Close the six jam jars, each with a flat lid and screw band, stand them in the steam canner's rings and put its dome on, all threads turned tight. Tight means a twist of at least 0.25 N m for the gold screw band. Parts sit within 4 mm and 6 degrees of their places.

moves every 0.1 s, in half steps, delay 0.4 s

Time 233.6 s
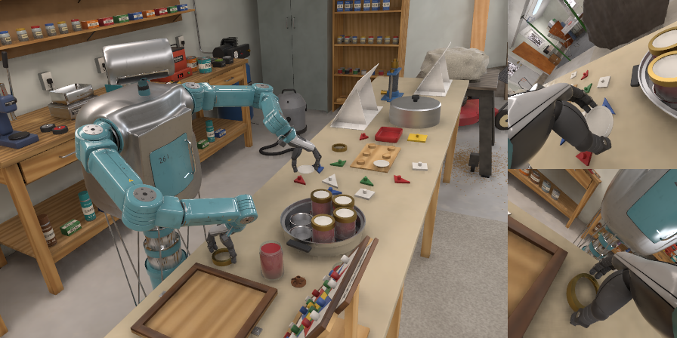C526 R458701507500600500428500569078t515500624i524593625m506594626e418630467 L533672594500600501402500479063t515492624i524414625m507415625e495618661

Rt500499500m500495500
Rt500506500i500496500m500498499
Rt501522499i499490500m500493499
Rt502535496i499484499m500487497
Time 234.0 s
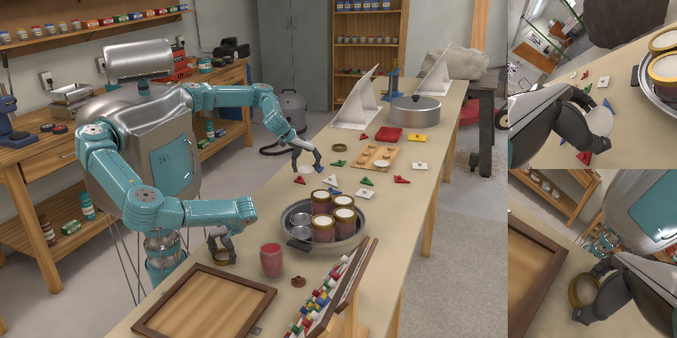C526 R458701507500600500428500569070t515504624i524589625m506590626e418630467 L533672594500600501402500479063t515492624i524414625m507415625e495618661

Rt503537494i499482499m499484497
Rt503537494i498480499m499482497
hold
Ri498480498
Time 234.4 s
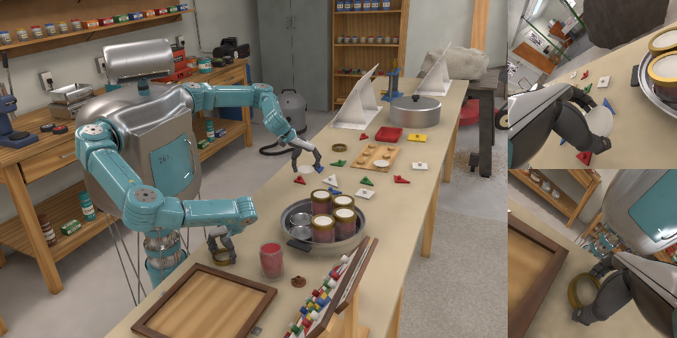C526 R458701507500600500428500569067t515506624i524587625m507588625e418630467 L533672594500600501402500479063t515492624i524414625m507415625e495618661

R500488500m500482497 L495496488500504500500
R500466500 L490492465500510500500
R500448487502506501500e492470480 L482484438500518500500
R500442468502514501500e479464472 L476480412500524500500
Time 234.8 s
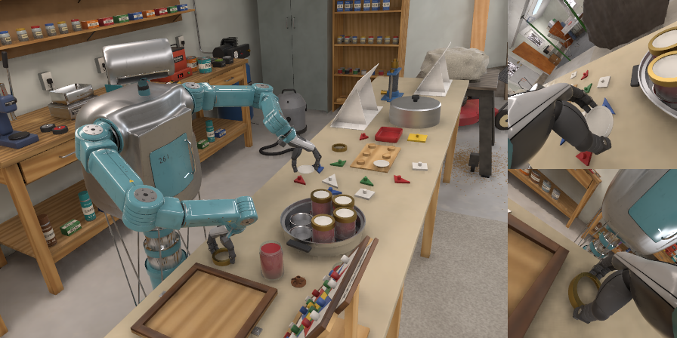C526 R458701507500600500428500569066t515507625i524587625m506588625e418630467 L533672594500600501402500479063t515492624i524414625m507415625e495618661

R500448441500524500500e465470466 L470476398500528500500
R500456414500536500500e452474459 L467474393500530500500
R499462397502542501500e448476460 L467474393500530500500
R501462393500544500500e448476466 L468474391498530499500
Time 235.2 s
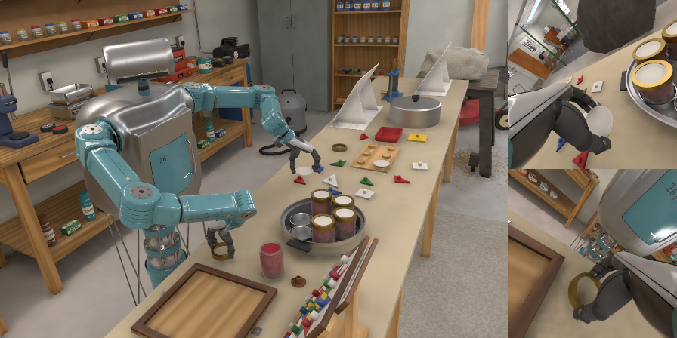C526 R458692504500600500431500572066t515506625i524587625m506587625e415625464 L530669583500600501400500491063t515492624i524414625m507415625e499619654

R499462392499544502500e454478473 L468476391498530499500
R499462392499546502500e463478478 L468482391500530500500
R500464395500544500500 L468490391500532500500
R501464399500542500500 L468498389498532499500
